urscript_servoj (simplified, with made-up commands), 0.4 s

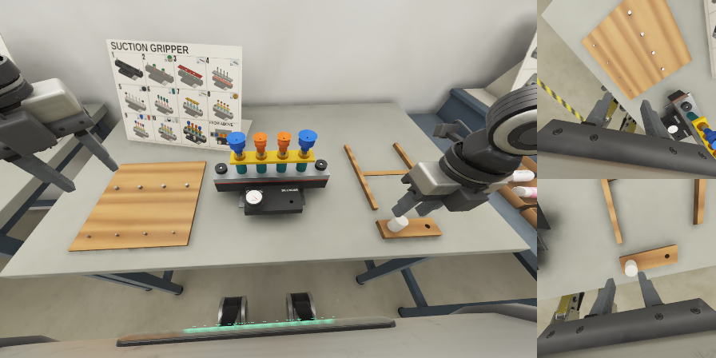R joints 116 88 -118 140 90 -88 53, 273 -302 97, 0 1 -100, -1 -100 -1, 40. L joints 122 73 -102 129 109 -98 97, 312 272 204, 0 -1 -100, 64 -77 0, 51. Torso joints 384. Base. Head -3 52. Camera 115 -4 422, 61 -3 -79, -5 -100 0
right: servoj([2.0289, 1.5322, -2.0545, 2.4465, 1.5651, -1.5331, 0.9172])
right: rq_move(162)
left: servoj([2.1304, 1.2731, -1.7763, 2.2591, 1.9088, -1.7177, 1.6901])
left: rq_move(137)
set_torso([0.384])
set_base([0.000, 0.000, 0.0000])
set_head([-0.0532, 0.9088])

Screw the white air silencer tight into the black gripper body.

right: servoj([1.9705, 1.5620, -2.0900, 2.4338, 1.4824, -1.4896, 0.8817])
left: servoj([2.1307, 1.2722, -1.7764, 2.2597, 1.9082, -1.7180, 1.6911])
set_head([-0.0527, 0.9077])
